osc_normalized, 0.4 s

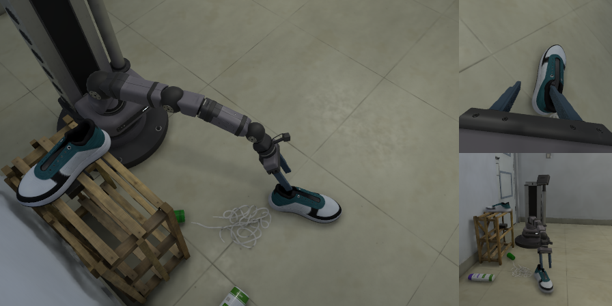R 758 270 86, 54 15 -83, 60 -76 25, 79. Camera 1027 -346 1409, -34 36 -87, 74 67 -1

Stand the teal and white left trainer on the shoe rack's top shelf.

[-0.082, 0.033, 0.009, 0.048, 0.015, -0.010, -0.21]
